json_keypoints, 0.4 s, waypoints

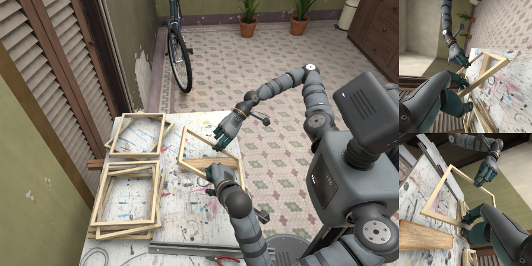R 400 -252 135, 60 6 -80, 31 90 30, 5, tips 16 44 122, 25 62 126, 7 66 127, -10 42 56, -22 42 51. L 444 -32 201, 52 -31 -80, 36 93 -13, 38, tips 15 -27 125, 25 -80 127, 7 -79 129, -10 -41 62, -22 -40 56. Camera 481 420 896, -1 -70 -72, -100 4 -2
{"right": {"points": [327.6, -259.4, 230.7, 395.7, -263.4, 131.2, 403.4, -241.0, 138.6], "thumb": [16.1, 44.5, 121.8], "index": [24.7, 62.3, 126.4], "middle": [6.6, 66.4, 126.6], "ring": [-10.3, 42.4, 55.9], "little": [-21.9, 42.0, 50.6]}, "left": {"points": [381.7, 5.5, 296.7, 453.8, -5.0, 197.1, 433.2, -58.2, 204.4], "thumb": [15.2, -26.9, 124.8], "index": [25.4, -79.9, 127.3], "middle": [6.6, -78.9, 128.7], "ring": [-9.9, -40.7, 62.4], "little": [-22.0, -39.8, 56.4]}}

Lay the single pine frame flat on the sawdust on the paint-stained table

{"right": {"points": [313.2, -307.8, 220.5, 373.7, -314.5, 116.6, 384.3, -299.1, 123.7], "thumb": [17.1, 52.5, 118.8], "index": [22.9, 52.8, 123.7], "middle": [6.4, 53.2, 122.8], "ring": [-10.6, 42.4, 55.7], "little": [-21.5, 42.0, 50.5]}, "left": {"points": [382.6, 13.9, 301.1, 452.1, -4.2, 203.0, 438.6, -40.3, 207.8], "thumb": [15.2, -26.9, 125.0], "index": [23.3, -61.1, 123.6], "middle": [6.0, -61.9, 123.3], "ring": [-9.9, -40.7, 65.3], "little": [-21.7, -39.8, 57.9]}}
